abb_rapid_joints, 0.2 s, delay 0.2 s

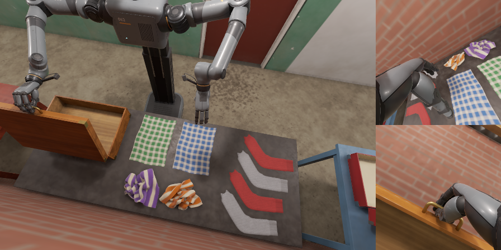R joints -3 91 -6 114 147 18 -51, 637 -386 1253, 80 19 -57, 59 -2 81, 0, tips 15 46 121, 24 51 123, 6 52 123, -12 46 118. L joints 75 117 -86 119 -100 43 -141, 481 381 1181, 0 1 -100, -98 -18 0, 96, tips 17 13 122, 29 -106 123, 6 -107 125, -18 -107 121. Torso joints 835. Base. Camera 912 369 1999, -39 -3 -92, -15 99 3
T_ROB_R: MoveAbsJ [-2.6,91.2,-5.6,114.4,147.3,18.4,-51.2], vmax, fine, tool0;
T_ROB_R: g_MoveTo 0.0;
T_ROB_R: Set_thumb [14.8,45.8,120.7];
T_ROB_R: Set_index [23.9,51.0,123.4];
T_ROB_R: Set_middle [5.6,51.7,122.5];
T_ROB_R: Set_ring [-12.5,45.5,118.1];
T_ROB_L: MoveAbsJ [75.1,117.2,-86.0,119.3,-99.6,42.7,-141.1], vmax, fine, tool0;
T_ROB_L: g_MoveTo 96.0;
T_ROB_L: Set_thumb [16.9,12.6,122.0];
T_ROB_L: Set_index [29.1,-106.0,123.5];
T_ROB_L: Set_middle [5.6,-106.9,124.6];
T_ROB_L: Set_ring [-18.0,-107.0,121.0];
Set_torso [835.2];
Set_base [0.0,0.0,0.0];

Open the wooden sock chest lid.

T_ROB_R: MoveAbsJ [12.5,94.3,-19.0,110.4,157.8,15.8,-56.9], vmax, fine, tool0;
T_ROB_R: Set_thumb [22.7,77.6,101.2];
T_ROB_R: Set_index [22.4,32.3,113.8];
T_ROB_R: Set_middle [5.6,43.7,118.2];
T_ROB_R: Set_ring [-12.6,45.4,118.1];
T_ROB_L: MoveAbsJ [75.0,117.0,-86.2,118.8,-99.3,42.4,-141.5], vmax, fine, tool0;
Set_base [0.1,0.0,0.0];
